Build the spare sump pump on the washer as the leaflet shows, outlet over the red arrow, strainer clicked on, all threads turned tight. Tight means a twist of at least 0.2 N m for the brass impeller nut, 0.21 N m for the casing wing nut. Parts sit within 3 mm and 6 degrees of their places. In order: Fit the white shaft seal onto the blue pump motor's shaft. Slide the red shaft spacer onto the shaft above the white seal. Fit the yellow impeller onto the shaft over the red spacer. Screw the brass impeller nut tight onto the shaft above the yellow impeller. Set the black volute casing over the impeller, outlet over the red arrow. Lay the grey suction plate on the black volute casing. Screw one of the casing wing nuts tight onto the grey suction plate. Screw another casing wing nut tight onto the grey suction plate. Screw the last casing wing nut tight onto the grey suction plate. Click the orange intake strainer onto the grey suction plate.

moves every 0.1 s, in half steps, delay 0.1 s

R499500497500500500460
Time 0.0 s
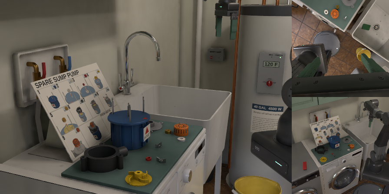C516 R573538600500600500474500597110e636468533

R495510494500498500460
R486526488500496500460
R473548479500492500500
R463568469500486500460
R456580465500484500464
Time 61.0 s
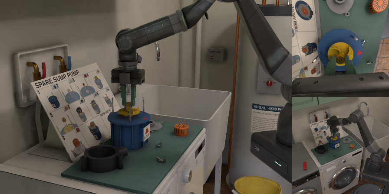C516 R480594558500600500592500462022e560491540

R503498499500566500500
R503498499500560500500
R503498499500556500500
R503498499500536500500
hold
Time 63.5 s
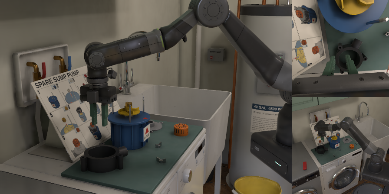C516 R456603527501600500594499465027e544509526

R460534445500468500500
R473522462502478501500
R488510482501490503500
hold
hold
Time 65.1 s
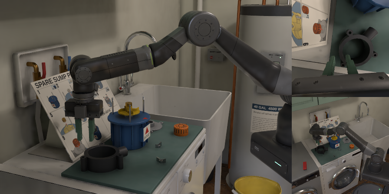C516 R448612517500600500599500485027e536522519

R503542499
R503536499
R502528501
R502516501
hold
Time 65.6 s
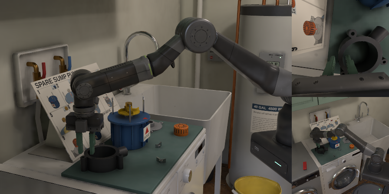C516 R448622517500600500599500485027e533527518

hold
R503496499500500500472
hold
hold
hold
hold
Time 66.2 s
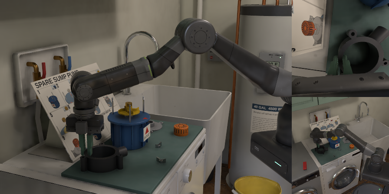C516 R448623517500600500599500485011e533527518

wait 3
R502476501
R502448501
R507418507500504500500
R513400516498512499500
R519396533498526499500
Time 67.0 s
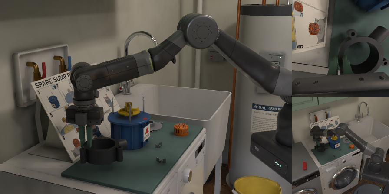C516 R448614517499600501599501484011e536522519

R526402547501536498500
R530408555501540498500
R533410557500542500500
R536416564500544500500
R539424571499546497500
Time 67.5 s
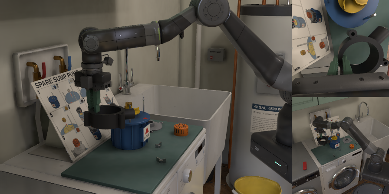C516 R455588530499600500588501453011e545507527

R545442580499546497500
R549462587500546500500
R552478594500544500500
R552490594500542500500
R548496589501540498500
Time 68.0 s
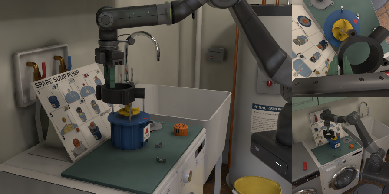C516 R466575552500600500560500420011e556495538

R545498580501534498500
R531508553498522499500
R517516524500512500500
R507510507
hold
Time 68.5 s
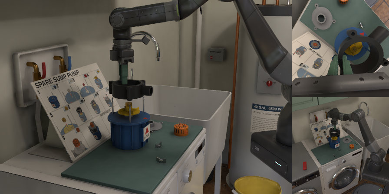C516 R475577570500600500537500407011e561491545

R504496498498500499500
hold
hold
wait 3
R503496495
hold
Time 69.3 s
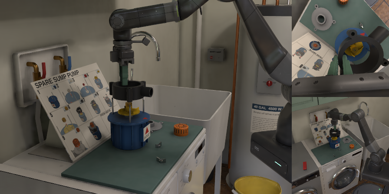C516 R476577570500600500537500407011e561491545

R504496498
hold
hold
R502504497
R502512497
